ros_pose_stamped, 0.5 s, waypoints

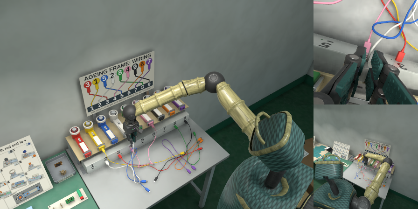R 837 -7 142, 2 -1 -100, 20 98 0, 12. Camera -10 711 1464, 49 -54 -68, -73 -69 2
pose: {position: {x: 0.8368, y: -0.0074, z: 0.1422}, orientation: {x: 0.103, y: 0.995, z: -0.002, w: 0.011}}
gripper: {position: 0.0119}

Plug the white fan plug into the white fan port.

pose: {position: {x: 0.8476, y: -0.0072, z: 0.1431}, orientation: {x: 0.101, y: 0.995, z: -0.001, w: 0.007}}
gripper: {position: 0.0000}
